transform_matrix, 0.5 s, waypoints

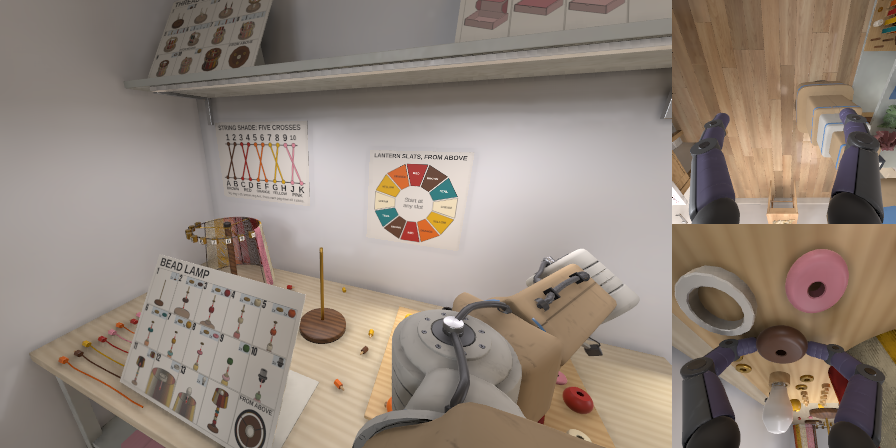R -191 -744 15, 34 -11 -93, 27 96 -1, 49, tips 0 -36 135, 0 30 132. L 434 363 254, 0 0 -100, 0 -100 0, 126, tips 0 75 146, 0 -74 147. Base. Head -69 19. Camera 58 -87 550, 34 -88 -32, -93 -36 0
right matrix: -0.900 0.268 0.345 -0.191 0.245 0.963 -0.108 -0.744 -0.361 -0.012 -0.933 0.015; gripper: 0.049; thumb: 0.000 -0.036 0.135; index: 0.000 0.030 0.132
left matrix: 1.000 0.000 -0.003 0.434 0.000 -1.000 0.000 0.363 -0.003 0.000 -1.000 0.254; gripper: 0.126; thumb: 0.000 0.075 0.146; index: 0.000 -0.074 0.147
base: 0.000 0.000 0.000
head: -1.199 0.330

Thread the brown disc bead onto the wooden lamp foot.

right matrix: -0.898 0.267 0.350 -0.176 0.250 0.964 -0.095 -0.749 -0.363 0.002 -0.932 0.065; gripper: 0.034; thumb: 0.000 -0.027 0.130; index: 0.000 0.021 0.128
left matrix: 1.000 0.000 -0.001 0.434 0.000 -1.000 -0.001 0.362 -0.001 0.001 -1.000 0.254
head: -1.200 0.333
